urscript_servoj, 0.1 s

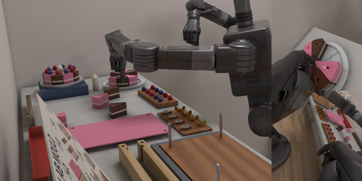R joints 98 83 -57 125 135 -88 -38, 296 -261 1012, 0 0 -100, 0 100 0, 51, tips 15 1 125, 15 92 126, 6 43 74, -10 40 66, -21 39 59. L joints 102 15 -85 66 104 -62 -24, 601 -37 914, 0 0 -100, -31 95 0, 54, tips 15 0 124, 15 -94 125, 6 -44 71, -10 -40 61, -22 -40 56. Torso joints 187. Base. Camera -24 1548 1337, 32 -90 -28, -95 -32 -7
servoj([1.7140, 1.4493, -0.9924, 2.1801, 2.3478, -1.5311, -0.6658]) # right
rq_move(119) # right
set_thumb([0.015, 0.001, 0.125]) # right
set_index([0.015, 0.092, 0.126]) # right
set_middle([0.006, 0.043, 0.074]) # right
set_ring([-0.010, 0.040, 0.066]) # right
set_little([-0.021, 0.039, 0.059]) # right
servoj([1.7807, 0.2630, -1.4885, 1.1498, 1.8205, -1.0793, -0.4117]) # left
rq_move(112) # left
set_thumb([0.015, 0.000, 0.124]) # left
set_index([0.015, -0.094, 0.125]) # left
set_middle([0.006, -0.044, 0.071]) # left
set_ring([-0.010, -0.040, 0.061]) # left
set_little([-0.022, -0.040, 0.056]) # left
set_torso([0.187])
set_base([0.000, 0.000, 0.0000])

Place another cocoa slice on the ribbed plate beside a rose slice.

rq_move(111) # left
set_index([0.015, -0.093, 0.125]) # left
set_middle([0.006, -0.044, 0.074]) # left
set_ring([-0.010, -0.040, 0.064]) # left
set_little([-0.022, -0.040, 0.058]) # left
set_base([0.000, 0.000, -0.0002])
